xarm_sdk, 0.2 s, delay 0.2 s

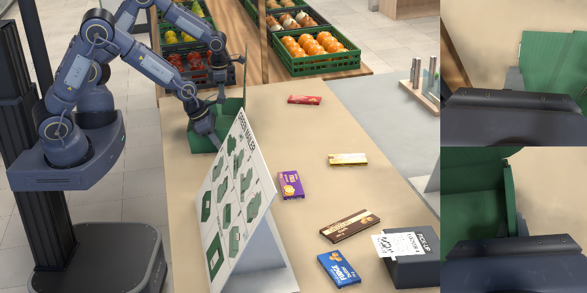R 558 -118 23, 42 5 -91, 6 -100 -2, 12. L 520 302 12, 0 1 -100, 5 -100 -1, 0. Base. Camera 796 -1679 859, -13 87 -47, 99 11 -9
right.set_servo_cartesian([558.0, -117.7, 23.2, -178.4, -24.7, 2.8])
right.set_gripper_position(95)
left.set_servo_cartesian([520.0, 302.4, 12.3, -179.5, -0.1, 3.1])
left.set_gripper_position(0)
base.move(0.0, 0.0, 0.0)

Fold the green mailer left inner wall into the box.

right.set_servo_cartesian([559.8, -115.2, 12.5, -178.4, -25.8, 2.8])
right.set_gripper_position(90)
left.set_servo_cartesian([520.1, 298.4, 28.7, -194.4, 0.2, 2.8])
left.set_gripper_position(29)
base.move(0.1, 0.0, 0.0)
